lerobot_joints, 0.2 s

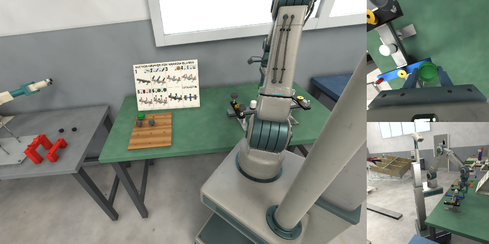R joints 69 26 1 104 -1 49 -100, 241 -459 962, 0 0 -100, 53 -85 0, 49. Torso joints 512. Base. Camera -33 451 1451, 56 -54 -63, -74 -66 -9
{"j1.pos": 69.2, "j2.pos": 26.4, "j3.pos": 1.0, "j4.pos": 104.3, "j5.pos": -0.8, "j6.pos": 49.0, "j7.pos": -100.1, "grip.pos": 44, "t1.pos": 511.7, "forward.pos": 0.0, "left.pos": 0.0, "turn_left.pos": 0.0}

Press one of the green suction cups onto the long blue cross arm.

{"j1.pos": 69.2, "j2.pos": 26.9, "j3.pos": 0.9, "j4.pos": 104.6, "j5.pos": -0.9, "j6.pos": 48.3, "j7.pos": -100.1, "grip.pos": 35, "t1.pos": 511.7, "forward.pos": 0.0, "left.pos": -0.2, "turn_left.pos": 0.0}
